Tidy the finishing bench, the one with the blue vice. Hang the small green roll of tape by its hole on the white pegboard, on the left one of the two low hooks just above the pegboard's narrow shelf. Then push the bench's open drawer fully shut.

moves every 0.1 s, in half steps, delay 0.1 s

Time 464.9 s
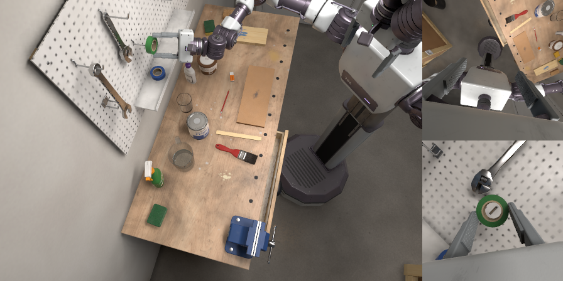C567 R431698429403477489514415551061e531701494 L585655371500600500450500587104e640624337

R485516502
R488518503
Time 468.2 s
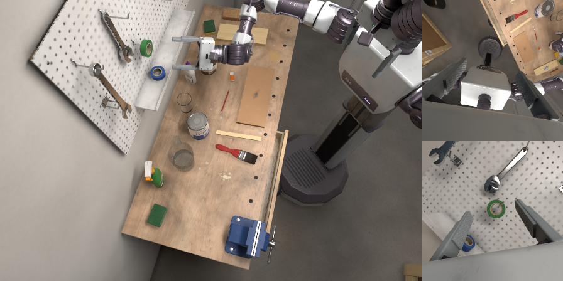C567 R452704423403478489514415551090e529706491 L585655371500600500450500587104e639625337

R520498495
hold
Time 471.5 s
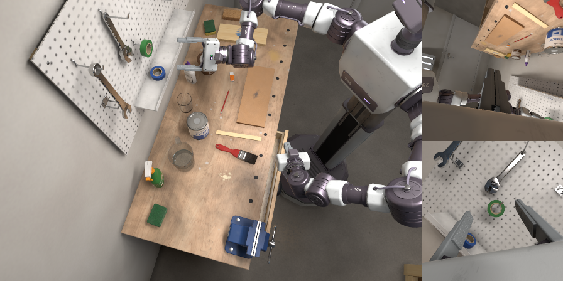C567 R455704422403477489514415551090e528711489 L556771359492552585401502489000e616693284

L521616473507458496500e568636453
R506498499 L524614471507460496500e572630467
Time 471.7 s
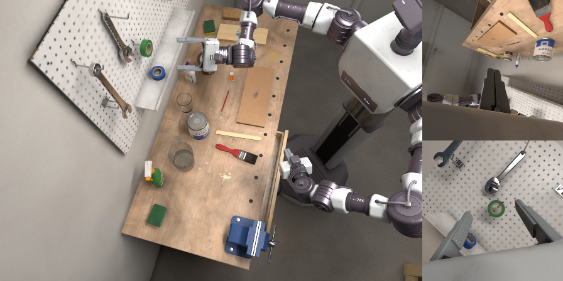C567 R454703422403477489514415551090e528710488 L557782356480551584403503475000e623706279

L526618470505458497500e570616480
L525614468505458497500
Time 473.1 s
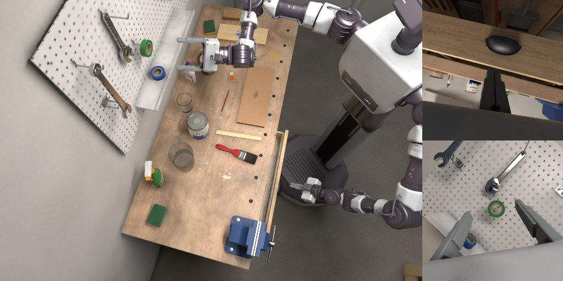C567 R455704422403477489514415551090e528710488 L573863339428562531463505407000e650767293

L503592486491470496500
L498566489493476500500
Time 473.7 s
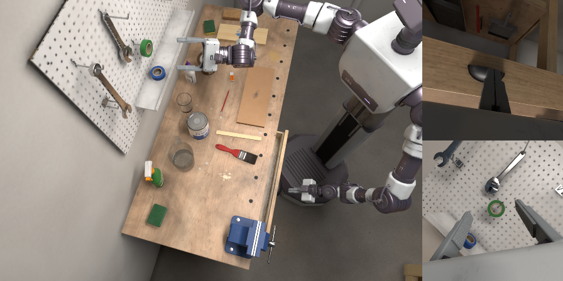C567 R455704422403477489514415551090e528710488 L573879336425564515480500402000e650778305

hold
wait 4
L489498505501500502500
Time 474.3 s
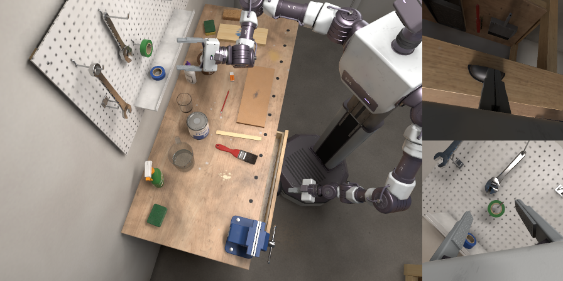C567 R455704422403477489514415551090e528710488 L573878336425564515480500402000e650778305

L472498508500500504500
L454498512501500506500
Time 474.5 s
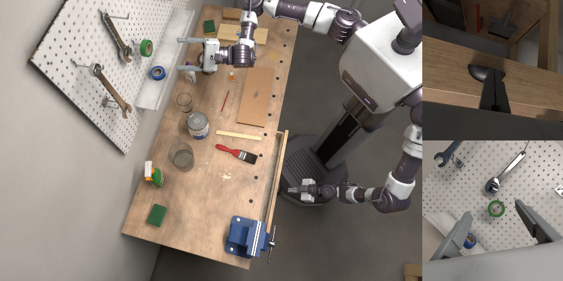C567 R455704422403477489514415551090e528710488 L571878337424563516480500402000e649779306

L447498514501500506500
L442496517501500506500
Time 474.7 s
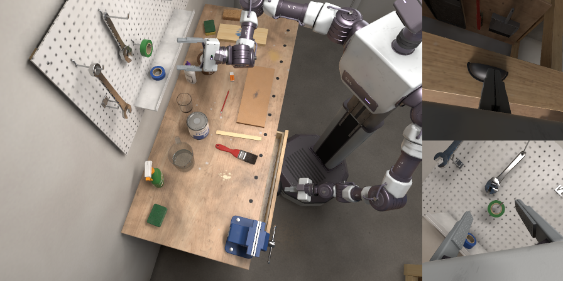C567 R455704422403477489514415551090e528710488 L566878339423562516480500402000e646780309

L441498515500500507500
L436496518501500509500
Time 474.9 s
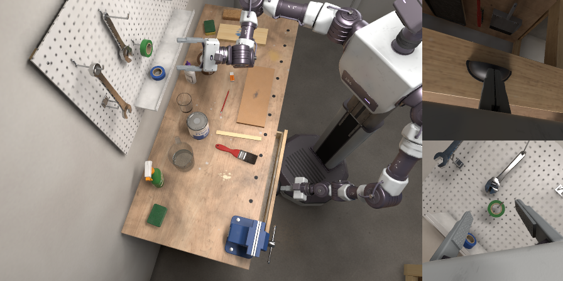C567 R455704422403477489514415551090e528710488 L560878340422560516480500402000e643781312

L438496517501500509500
L440496516503500508500
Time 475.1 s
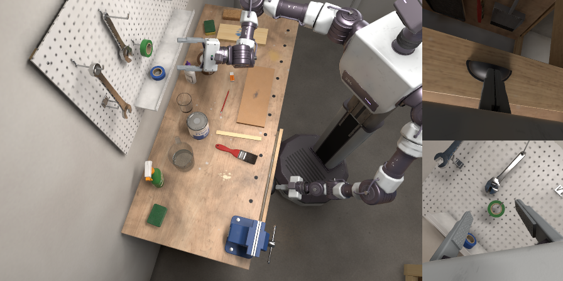C567 R455704422403477489514415551090e528710488 L554878342420558516480500402000e640783316

L442498517503500508500
L452498513
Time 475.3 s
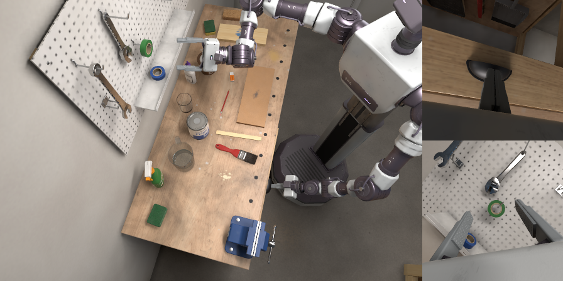C567 R455704422403477489514415551090e528710488 L549878343419556517480500402000e638784318

L464498510499500503500
L473498505
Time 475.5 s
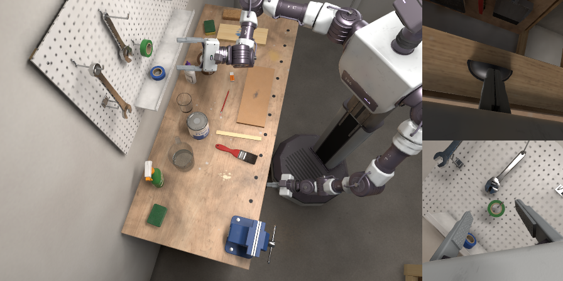C567 R454704422403477489514415551090e528710488 L544878345418555517480500402000e633785323

L477498505
L479498504
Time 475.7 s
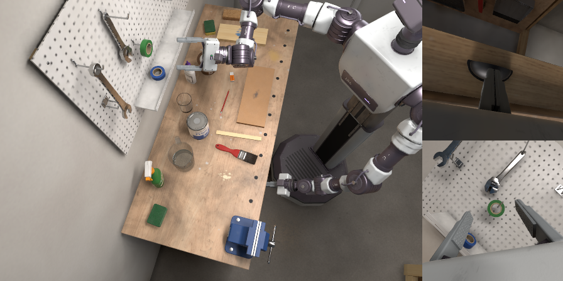C567 R455704422403477489514415551090e528710488 L542878345418555517480500402000e632785325

L480498505
L478498506
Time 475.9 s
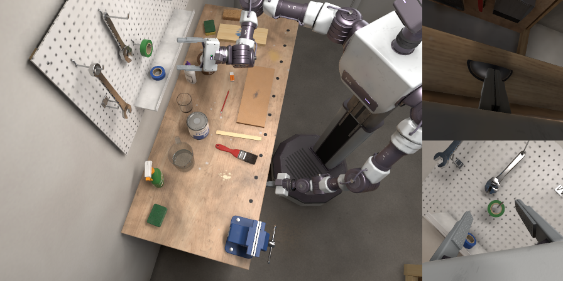C567 R455704422403477489514415551090e528710488 L539878346418555517480500402000e630785327

L482498504
L490498504
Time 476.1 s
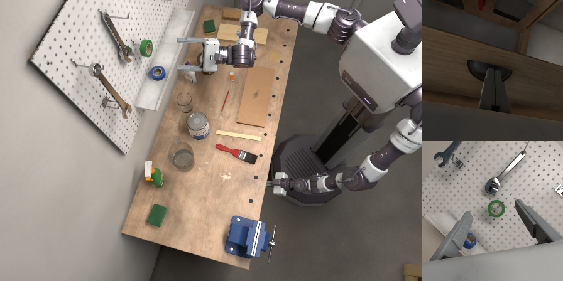C567 R454704422403477489514415551090e528710488 L537878347418555517480500402000e628785328

hold
hold
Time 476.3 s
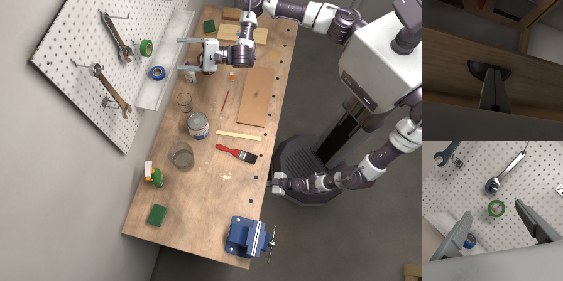C567 R454704422403477489514415551090e528710488 L536878347418555517480500402000e628785329

hold
hold
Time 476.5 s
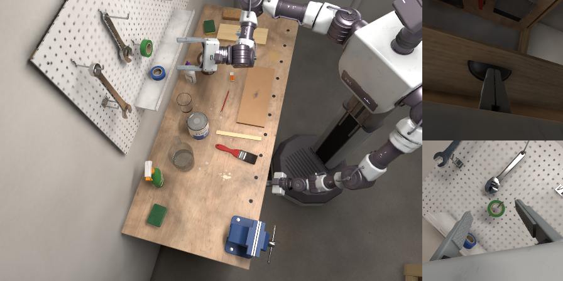C567 R455704422403477489514415551090e528710488 L537878347418555517480500402000e628785329

hold
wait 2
L504498500501500502500
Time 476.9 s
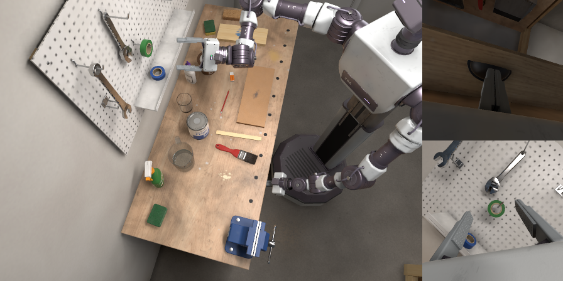C567 R454704422403477489514415551090e528710488 L537878347418555517480500402000e628785329

hold
hold
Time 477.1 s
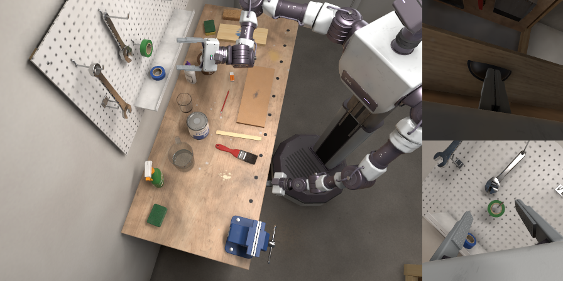C567 R455704422403477489514415551090e528710488 L537879347418554517480500402000e628786329

hold
hold
L514496496
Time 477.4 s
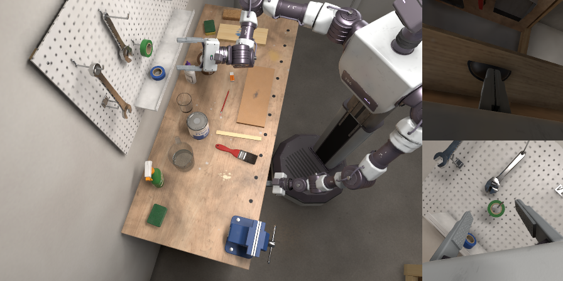C567 R455704422403477489514415551090e528710488 L537878347418554517480500402000e628786329

L528494492500500500540
L550494486499500498540
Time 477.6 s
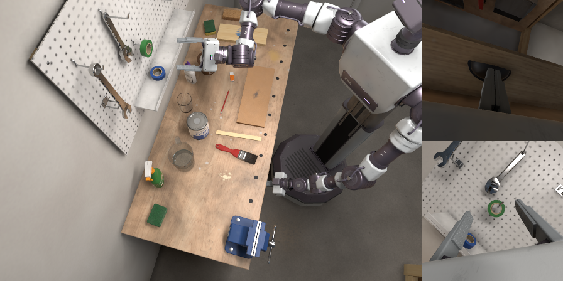C567 R454704422403477489514415551090e528710488 L539878346418554517480500402002e630785327

L564492482498500497540
L584492476497500492540e543478429
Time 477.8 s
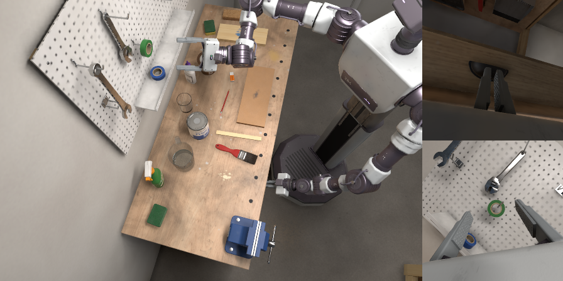C567 R454704422403477489514415551090e528710488 L545878345418555517480500402018e634784321

L593490475498500489540
L593490475499500487540
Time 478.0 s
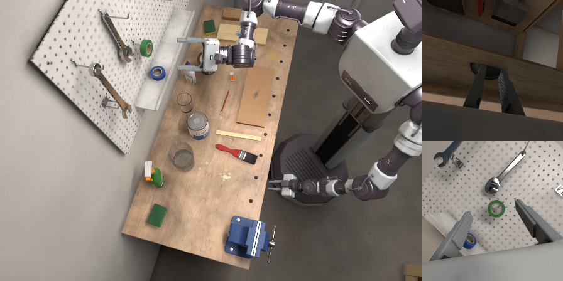C567 R455704422403477489514415551090e528710488 L553877342420558516480500402036e638782314

L582490480500500488540
L559492485499500491540
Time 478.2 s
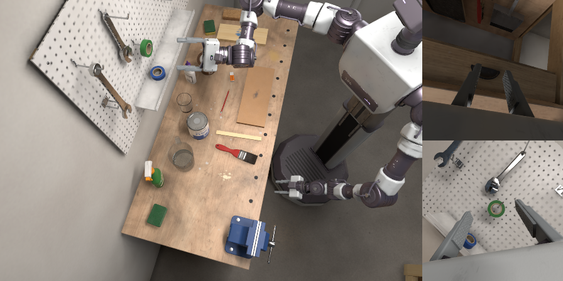C567 R455704422403477489514415551090e528710488 L561876340423562516480500402054e643779308

L541496491499502494540
L521498496499502498540
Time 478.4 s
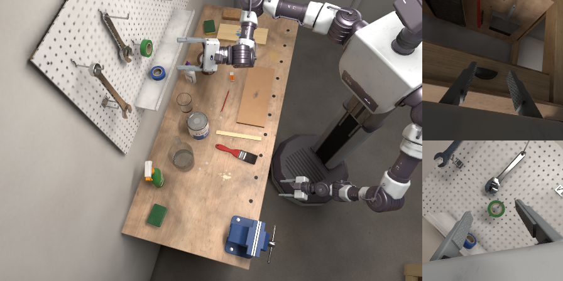C567 R455704422403477489514415551090e528710488 L565876339424564515480500402072e645777305

L511498498500500500533
hold
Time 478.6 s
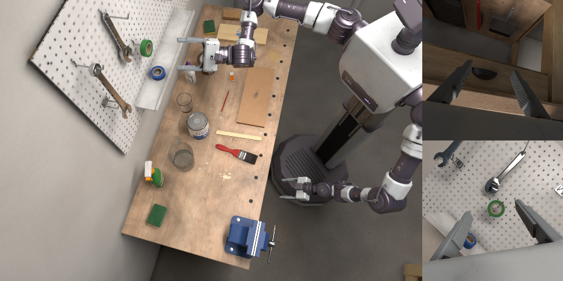C567 R455704422403477489514415551090e528710488 L566875338425564516480500402085e646777305

hold
hold
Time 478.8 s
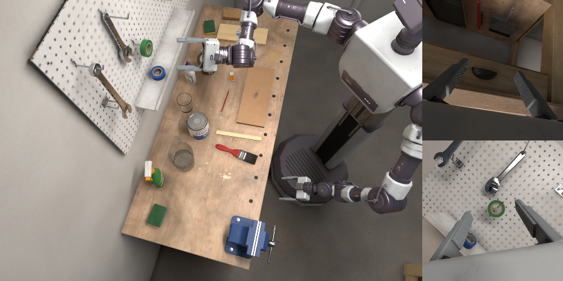C567 R455704422403477489514415551090e528710488 L567875338425564515480500402104e646777305

hold
hold
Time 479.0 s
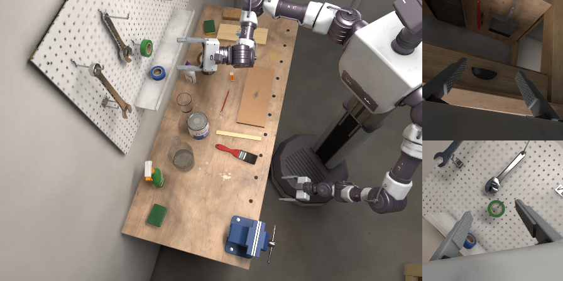C567 R455704422403477489514415551090e528710488 L567875338425564515480500402104e646777305

hold
hold
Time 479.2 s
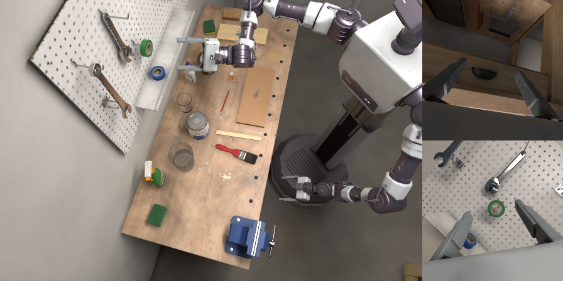C567 R455704422403477489514415551090e528710488 L567875338425564515480500402104e646777305

hold
hold
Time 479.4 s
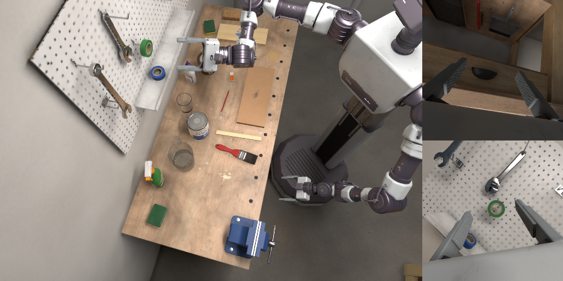C567 R455704422403477489514415551090e528710488 L567875338425564515480500402104e646777305

hold
hold
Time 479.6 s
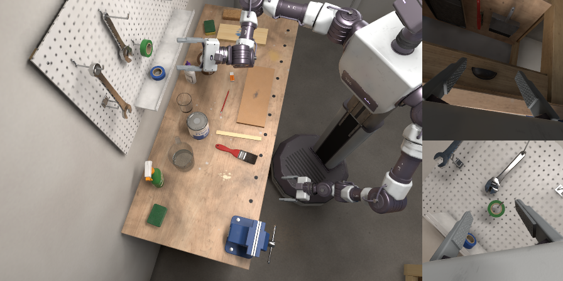C567 R455704422403477489514415551090e528710488 L567875338425564515480500402104e646777305

done
